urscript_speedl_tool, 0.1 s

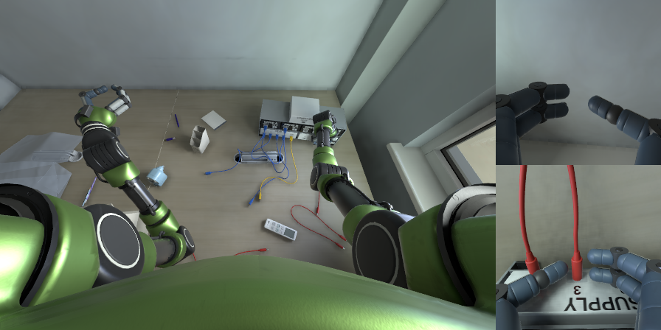R 431 812 577, 2 99 13, -99 1 10, 21, tips 0 -20 129, 12 18 131, -12 19 131. L -422 341 453, 9 -13 99, -99 -11 8, 20, tips 0 19 129, 12 -18 130, -12 -18 130. Base. Head 0 62. Camera 1595, 0 88 47, 100 0 0

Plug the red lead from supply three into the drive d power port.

speedl(in_tool([0.057, 0.004, -0.038, 0.00, 0.00, 0.00]), a=5) # right
rq_move(213) # right
set_thumb([0.000, 0.000, 0.000]) # right
set_index([0.000, 0.000, 0.000]) # right
set_middle([0.000, 0.000, 0.000]) # right
speedl(in_tool([0.000, 0.000, 0.000, 0.00, 0.00, 0.00]), a=5) # left
rq_move(215) # left
set_thumb([0.000, 0.000, 0.000]) # left
set_index([0.000, 0.000, 0.000]) # left
set_middle([0.000, 0.000, 0.000]) # left
set_base([0.000, 0.000, 0.00])
set_head([0.00, 0.00])
